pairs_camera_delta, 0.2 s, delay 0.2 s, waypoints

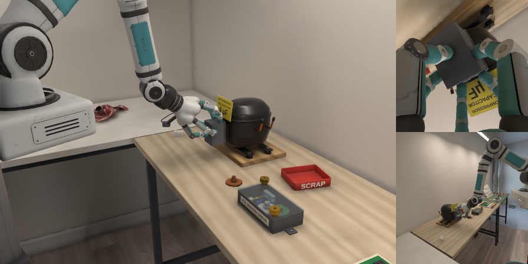R 44 -23 1244, 73 43 53, 54 -84 -5, 56, tips 0 -35 146, 34 -11 146, 21 29 146, -22 30 146, -35 -12 146. Base. Camera 550, -3 -93 -36

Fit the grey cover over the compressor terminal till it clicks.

position x=+11 y=+0 z=+5 rotation rx=+0.1 ry=+0.0 rz=+0.0 grip=-14 thumb thumb_x=+0 thumb_y=+4 thumb_z=-1 index index_x=-7 index_y=+0 index_z=-2 middle middle_x=+1 middle_y=-2 middle_z=+0 ring ring_x=+0 ring_y=-1 ring_z=+0 little little_x=+7 little_y=+0 little_z=-2 | base forward=+0 left=+0 turn_left=+0.0
